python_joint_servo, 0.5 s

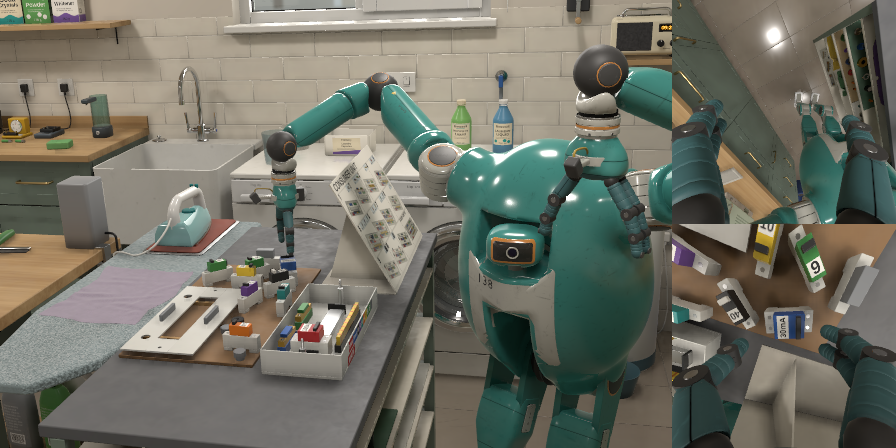R joints 73 137 -87 115 112 -69 118, 199 -576 1002, 1 1 -100, -60 -80 -1, 79, tips 0 -49 145, 12 48 146, -12 48 146. L joints 120 81 -72 92 -62 115 -46, 404 306 1251, 0 0 -100, 0 -100 0, 126, tips 0 75 145, 12 -74 147, -12 -74 147. Torso joints 480. Base. Camera 1467 836 1647, -68 -67 -30, -69 72 -5
right.servo_j([1.280, 2.389, -1.512, 2.014, 1.959, -1.209, 2.063])
right.gripper.move(0.079)
right.move_thumb(0.000, -0.049, 0.145)
right.move_index(0.012, 0.048, 0.146)
right.move_middle(-0.012, 0.048, 0.146)
left.servo_j([2.088, 1.410, -1.259, 1.600, -1.086, 2.003, -0.800])
left.gripper.move(0.126)
left.move_thumb(0.000, 0.075, 0.145)
left.move_index(0.012, -0.074, 0.147)
left.move_middle(-0.012, -0.074, 0.147)
torso.move(0.480)
base.move(0.000, 0.000, 0.000)

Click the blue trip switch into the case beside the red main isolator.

right.servo_j([1.269, 2.394, -1.541, 2.011, 1.954, -1.182, 2.048])
right.move_thumb(0.000, -0.048, 0.145)
right.move_index(0.012, 0.047, 0.146)
right.move_middle(-0.012, 0.047, 0.146)
left.servo_j([2.088, 1.409, -1.259, 1.599, -1.087, 2.004, -0.800])
